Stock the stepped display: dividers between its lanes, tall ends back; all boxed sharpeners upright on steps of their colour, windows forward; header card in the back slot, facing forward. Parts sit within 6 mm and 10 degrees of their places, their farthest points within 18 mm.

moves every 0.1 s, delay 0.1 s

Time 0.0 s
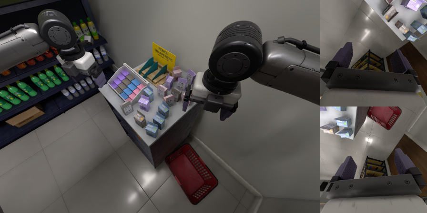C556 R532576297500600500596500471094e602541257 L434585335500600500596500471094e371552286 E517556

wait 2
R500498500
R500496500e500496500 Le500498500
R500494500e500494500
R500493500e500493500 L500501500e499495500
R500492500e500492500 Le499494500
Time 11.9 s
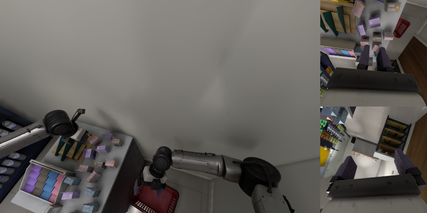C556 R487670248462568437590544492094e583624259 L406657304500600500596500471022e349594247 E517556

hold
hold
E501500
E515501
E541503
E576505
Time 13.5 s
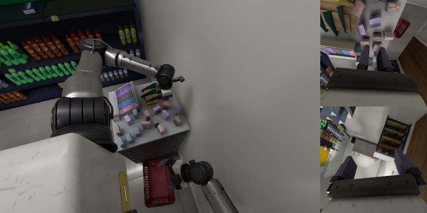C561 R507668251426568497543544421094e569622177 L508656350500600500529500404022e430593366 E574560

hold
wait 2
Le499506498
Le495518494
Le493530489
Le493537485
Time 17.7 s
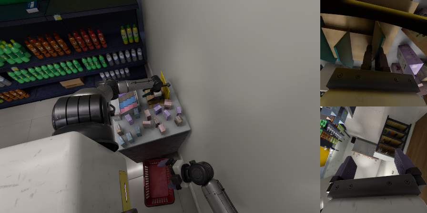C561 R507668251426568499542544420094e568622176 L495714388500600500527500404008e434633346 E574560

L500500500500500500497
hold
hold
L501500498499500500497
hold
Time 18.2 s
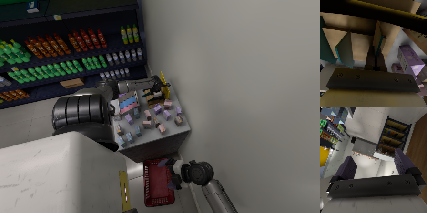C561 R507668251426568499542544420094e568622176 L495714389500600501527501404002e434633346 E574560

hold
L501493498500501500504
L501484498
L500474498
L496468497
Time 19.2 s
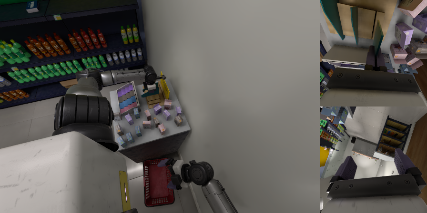C561 R507668251426568499542544420094e568622176 L483688385500600500527500404002e417619349 E574560

L448479486
L445486485500499502500e457496465
L444492485e462512452
L444501485e470524443
L447511485e480530442
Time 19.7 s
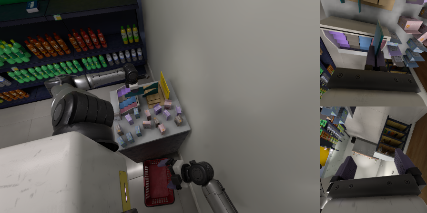C561 R507668251426568499542544420094e568622176 L455680377498600500528500404002e394615333 E574560

L460527488499499502500e493530454
L476538493e502523474
L490537497500500501500
L496529499
L499518500
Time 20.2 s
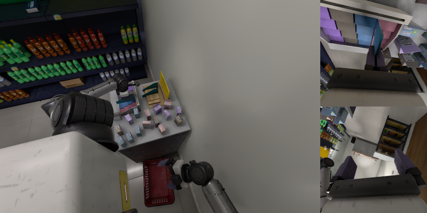C561 R507668251426568499542544420094e568622176 L440695373496600499529500404002e390627314 E574560

L500509500
L500503501
hold
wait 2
L501501500
L501503500
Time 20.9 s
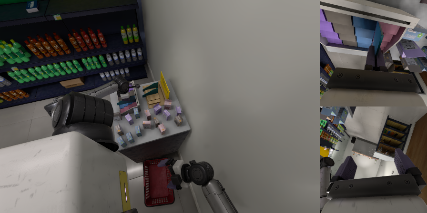C561 R507668251426568499542544420094e568622176 L440698373496600499529500404002e392629314 E574560

L502505500
L501506500
L500506500
L500506500
L500506500501500500500
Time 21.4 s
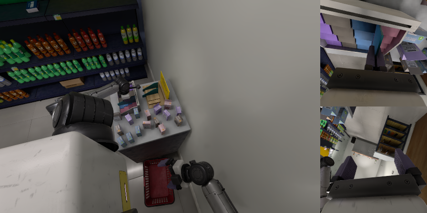C561 R507668251426568499542544420094e568622176 L441700373496600499529500404002e393630314 E574560

L500506500
L500506500
L500506500
L500506500
L500506500500500499500
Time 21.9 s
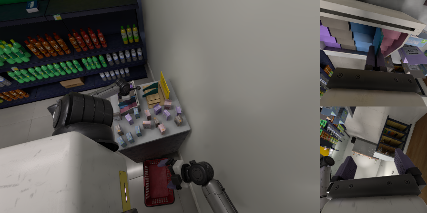C561 R507668251426568499542544420094e568622176 L441704373497600500529501404002e394631313 E574560

L501506500500500498500
L501506500501500498500
L500506500
L500506500500500499500
L500507500
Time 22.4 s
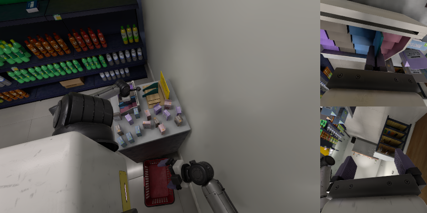C561 R507668251426568499542544420094e568622176 L441707373499600500529501404002e394632312 E574560

L500507500
L500506500
L500506500
L500506500
L500506500
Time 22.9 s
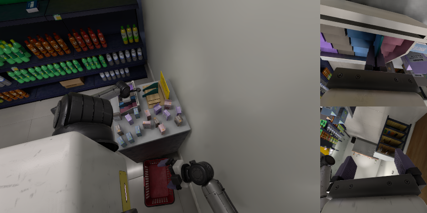C561 R507668251426568499542544420094e568622176 L441710373500600500529500404002e396634312 E574560

L500506500
L500507500
L500507500
L500506500
L500506500
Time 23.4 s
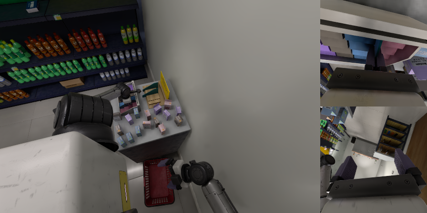C561 R507668251426568499542544420094e568622176 L441713373500600500529500404002e397635312 E574560

L500505500
L500503500
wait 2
L500501500
L500500500500500500520
hold
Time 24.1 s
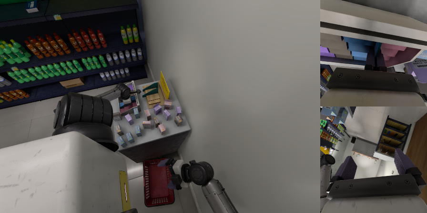C561 R507668251426568499542544420094e568622176 L441715373501600500529500404002e397635312 E574560

hold
L501499500500500501500
hold
L500500500
hold
hold
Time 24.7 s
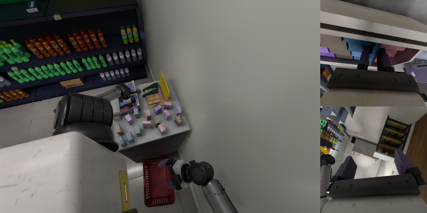C561 R507668251426568499542544420094e568622176 L441714373500600500529500404022e397635312 E574560

hold
hold
L500491500
L500480500
L500466501
L504457503
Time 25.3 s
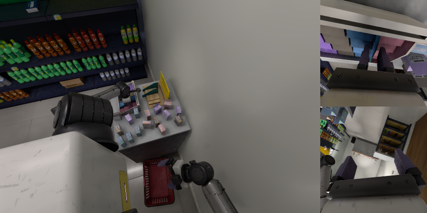C561 R507668251426568499542544420094e568622176 L441709373500600500529500404022e395634312 E574560

L519464513e503493515
L536478524
L547490530
L548495531500501500500
L546499531
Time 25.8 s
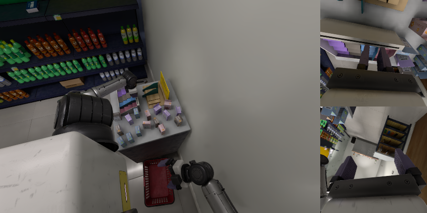C561 R507668251426568499542544420094e568622176 L456696383500600500528500404022e400632323 E574560

L546502530
L544504529
L540505526
L530507520
L521508513
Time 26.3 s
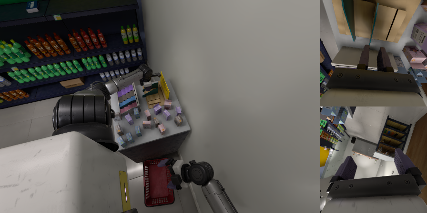C561 R507668251427568499542544420094e568622176 L477697397500600500528500404022e422634339 E574560

L511508507
L505506503
L501503501
hold
hold
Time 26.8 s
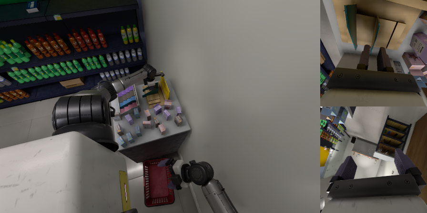C561 R507668251426568499542544420094e568622176 L484700401500600500528500404022e430635342 E574560

hold
hold
hold
L499500499
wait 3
L501509501500501500500
L501519501500501500495
L501526500
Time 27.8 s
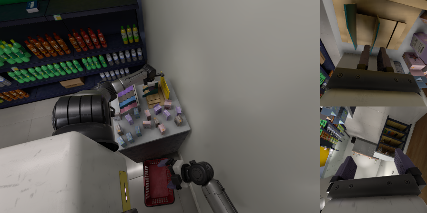C561 R507668251426568499542544420094e568622176 L483701401500600500528500404022e430635342 E574560

L500528499
L500522500500500500495
L501514500500500500495
L500506500500500500495
L500502500500500500496
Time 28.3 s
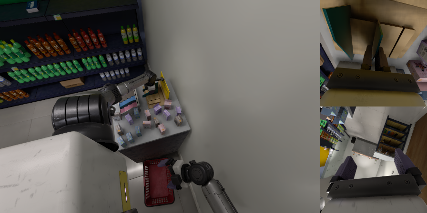C561 R507668251426568499542544420094e568622176 L484713401500600500527500404012e436639341 E574560

hold
L500500500500500500497
hold
hold
L500493500
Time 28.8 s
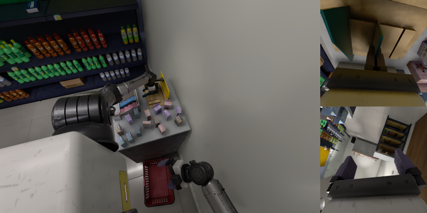C561 R507668251426568499542544420094e568622176 L484714401500600500527500404002e437639341 E574560

L500484500
L500475500
L499469500
L495459499
L488453497e473487501
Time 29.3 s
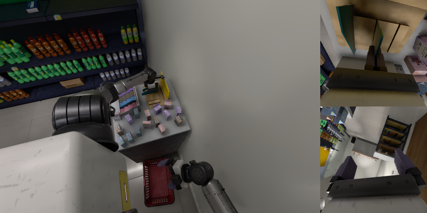C561 R507668251426568499542544420094e568622176 L483704401500600500527500404002e432636342 E574560

L475457493
L463464489499500501500
L454473487
L450480486500499501500
L447488484499499501500
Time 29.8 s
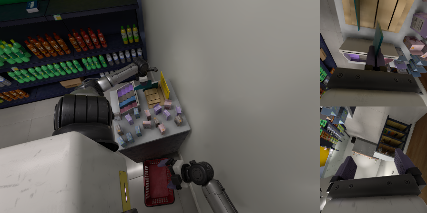C561 R507668251426568499542544420094e568622176 L469683397499600500527500404002e413629339 E574560

L446494484499500502500
L447503485
L451513486500499501500
L465528490
L481538495
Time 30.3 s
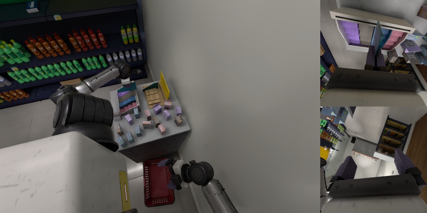C561 R507668251426568499542544420094e568622176 L442682389497600499528500404002e395625324 E574560

L493536498
L498527499
L500516500
L500508500
L500503500
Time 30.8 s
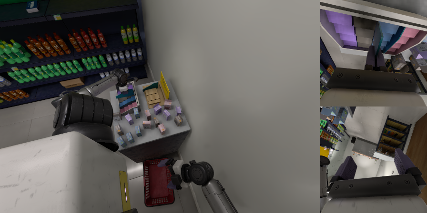C561 R507668251426568499542544420094e568622176 L436698387497600499528500404002e396629321 E574560

hold
L500500500
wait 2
L501502500
L501505500
L501506500
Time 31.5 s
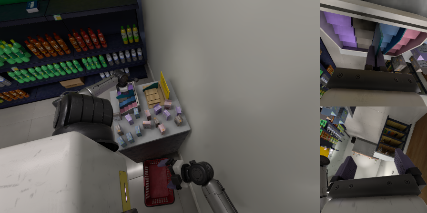C561 R507668251426568499542544420094e568622176 L437699387497600499528500404002e397630321 E574560

L501506501500500501500
L500505501
L500506500
L500506500
L501506500
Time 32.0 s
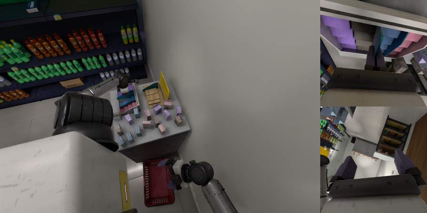C561 R507668251426568499542544420094e568622176 L437703387496600499528500404002e398631321 E574560

L501506500
L500506500
L500506500500500499500
L500506500
L500506500501500498500
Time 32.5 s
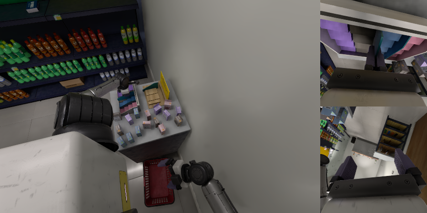C561 R507668251426568499542544420094e568622176 L437706388497600499528500404002e400632321 E574560

L501506500
L500506500500500499500
L500506500
L500506500
L500506500
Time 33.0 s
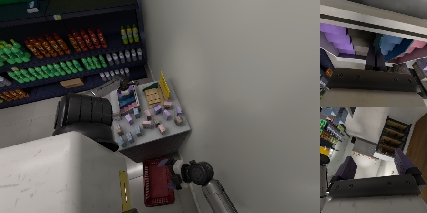C561 R507668251426568499542544420094e568622176 L437709388499600500528500404002e401633321 E574560

L500506500
L500506500
L500506500
L500506500
L500506500500500499500
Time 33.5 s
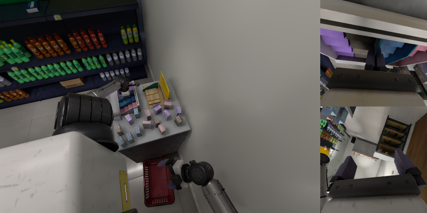C561 R507668251426568499542544420094e568622176 L437712388499600500528500404002e402635321 E574560

L500506500
L500506500
L500506500
L500506500
hold
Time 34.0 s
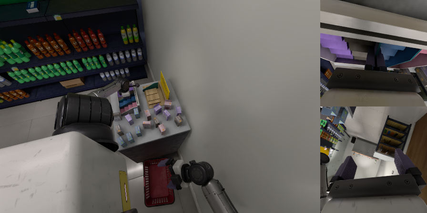C561 R507668251426568499542544420094e568622176 L437714388500600499528499404002e403636321 E574560

L500500500
hold
L500500500
hold
hold
hold
L500500500500500500520
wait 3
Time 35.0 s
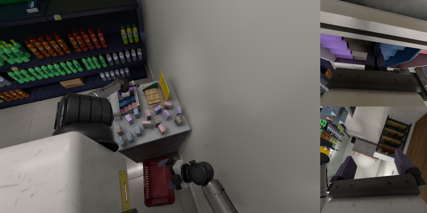C561 R507668251426568499542544420094e568622176 L437714388500600499528499404002e403635321 E574560

hold
hold
hold
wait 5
L500493500
L500483500
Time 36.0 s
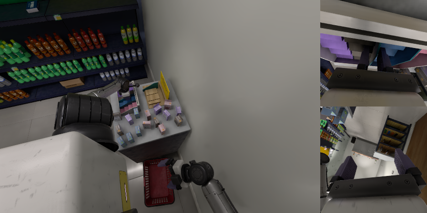C561 R507668251426568499542544420094e568622176 L437714387500600499528499404022e403635321 E574560

L500469500
L503460502
L515465510
L529475519
L540486524500500500500
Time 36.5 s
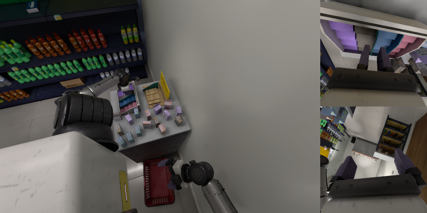C561 R507668251426568499542544420094e568622176 L441698390500600500528500404022e398630322 E574560

L542494526
L543498527
L544500528
L544501528
L543503527501500500500
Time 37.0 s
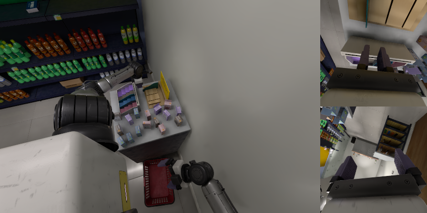C561 R507668251426568499542544420094e568622176 L464696405500600499528500404022e415631338 E574560

L539505524
L534506521
L526507516
L518508511
L509507505
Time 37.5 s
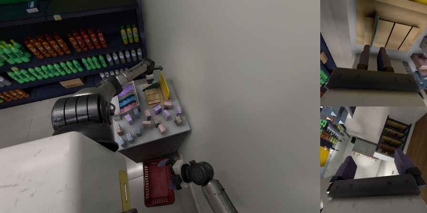C561 R507668251427568499542544420094e568622176 L481699416500600500528500404022e438631349 E574560

L503505502
L500503501
hold
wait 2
L500509499
L501518499500500500495
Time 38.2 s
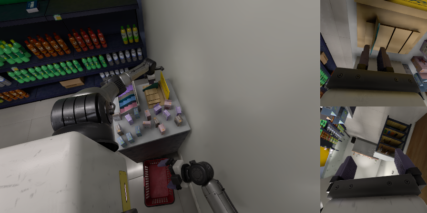C561 R507668251426568499542544420094e568622176 L483700417500600500528500404022e442631350 E574560

L501526499
L500527500
L500522500
L500514500500500500495
L500507500
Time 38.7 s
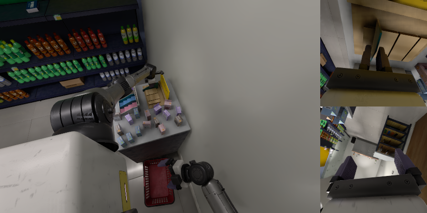C561 R507668251426568499542544420094e568622176 L483711417500600500528500404017e450633349 E574560

L500502500500500500496
hold
L499500500500500500497
hold
hold
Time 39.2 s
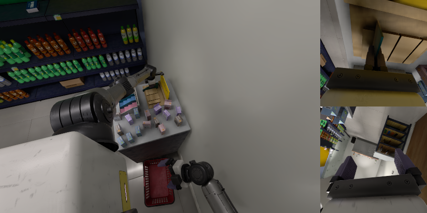C561 R507668251426568499542544420094e568622176 L483714417500600500528500404003e452634349 E574560

L500492500
L500484500500500500497
L500475500
L498468499
L490459497500500500504
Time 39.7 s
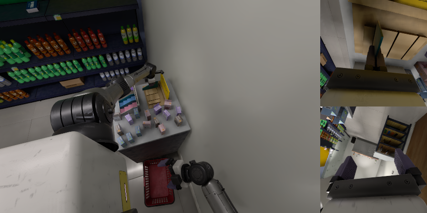C561 R507668251426568499542544420094e568622176 L483708416500600500528500404002e447633349 E574560

L479454495
L468457491e454488494
L460462489499500501500e454489490
L454472486
L449479485499499501500
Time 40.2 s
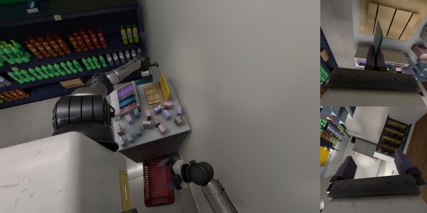C560 R499665253426568499542544420094e559619177 L463683414499600500528501404002e417624349 E574560

L446487484
L446494484499500501500
L446504485
L449514486500500502500
L463528489
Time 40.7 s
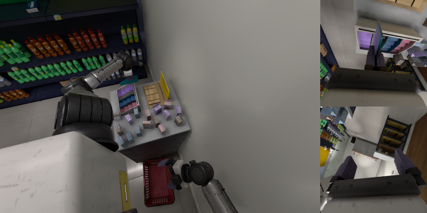C561 R507668251426568499542544420094e568622176 L443680405498600499528500404002e403624335 E574560

L479538494
L492537498
L499528499
L500517500
L500509500
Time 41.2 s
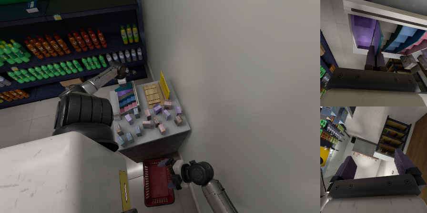C561 R507668251426568499542544420094e568622176 L432696402497600499529500404002e402628330 E574560

hold
hold
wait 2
L500501500
L500503501
L501504501499500500500
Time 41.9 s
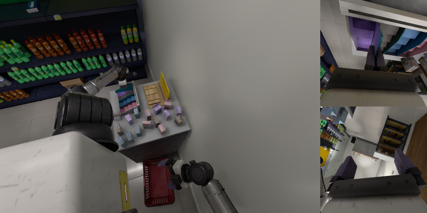C561 R507668251426568499542544420094e568622176 L432699401496600499529501404002e403629330 E574560

L501505501
L501506501
L500506500
L500506500
L500506500
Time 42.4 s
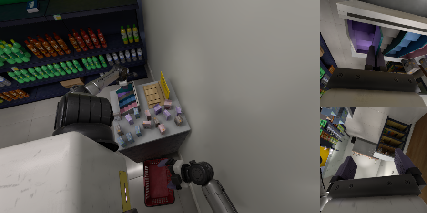C561 R507668251426568499542544420094e568622176 L433701402497600499528500404002e405630331 E574560

L500507500
L500507500
L500506500
L500506500
L500506500501500499500
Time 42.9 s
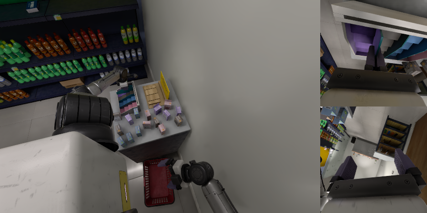C561 R507668251426568499542544420094e568622176 L433704402497600499528500404002e407631331 E574560

L501506500501500498500
L501506500501500498500
L501507500
L500507500
L500506500
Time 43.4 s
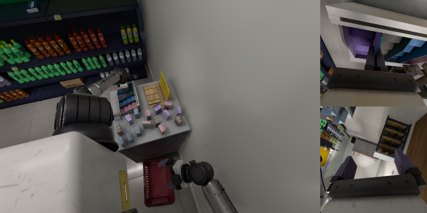C561 R507668251426568499542544420094e568622176 L433708402499600500528500404002e408632330 E574560

L500506500
L500506500
L500506500
L500506500
L500507500
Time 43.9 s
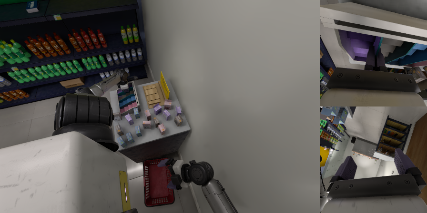C561 R507668251426568499542544420094e568622176 L433711402499600500528500404002e409633330 E574560

L500507500
L500506500
L500506500500500499500
L500506500
L500506500
